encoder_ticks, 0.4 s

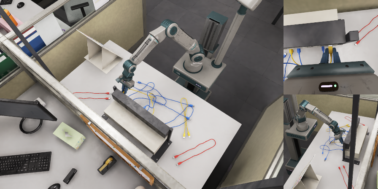R joints 47 35 33 86 -15 42 -12, 656 -230 202, 40 0 -92, -1 -100 -1, 13. Torso joints 498. Base. Camera 1088 348 1431, -35 -33 -88, -63 77 -4
2579,2448,2427,3026,1883,2524,1908,13,498,0,0,2048

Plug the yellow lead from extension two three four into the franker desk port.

2571,2458,2424,3014,1879,2517,1911,0,498,0,0,2048
